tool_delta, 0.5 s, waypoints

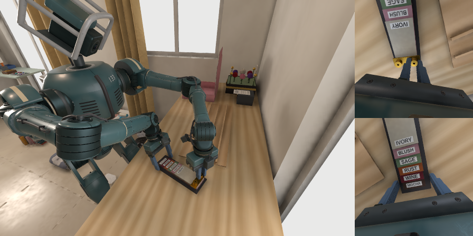R -76 546 495, 24 96 -17, -61 1 -79, 79. L 79 519 400, 1 100 -1, 85 0 53, 16. Base. Camera 563, -1 54 84, 100 3 0

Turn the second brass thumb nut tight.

R501500500500500500494 L500500500499500540494
